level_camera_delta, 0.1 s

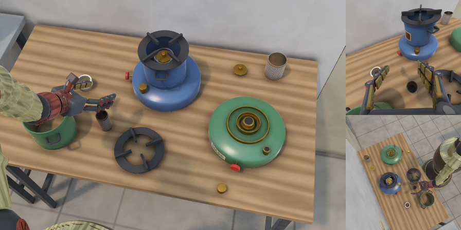R -290 995 674, 41 67 62, 80 8 -60, 88. Camera 1151, -4 86 50, 100 5 0

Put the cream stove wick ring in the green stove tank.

R466516542491484502500
